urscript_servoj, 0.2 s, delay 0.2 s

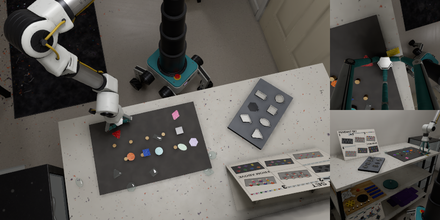R joints -3 99 -70 117 55 -26 -57, 150 -556 20, -8 3 -100, -15 99 4, 36, tips 0 -25 199, 21 12 199, -21 12 199. Torso joints 531. Base. Camera 544 -661 1242, -21 22 -95, 74 67 -1
servoj([-0.0567, 1.7329, -1.2208, 2.0359, 0.9625, -0.4480, -1.0027])
rq_move(202)
set_thumb([0.000, -0.025, 0.199])
set_index([0.021, 0.012, 0.199])
set_middle([-0.021, 0.012, 0.199])
set_torso([0.531])
set_base([0.000, 0.000, 0.0000])

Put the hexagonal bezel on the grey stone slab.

servoj([-0.0396, 1.7820, -1.1957, 2.1056, 0.9974, -0.4824, -0.9691])
rq_move(223)
set_thumb([0.000, -0.016, 0.197])
set_index([0.008, 0.004, 0.195])
set_middle([-0.008, 0.005, 0.195])
set_base([0.000, 0.000, 0.0002])
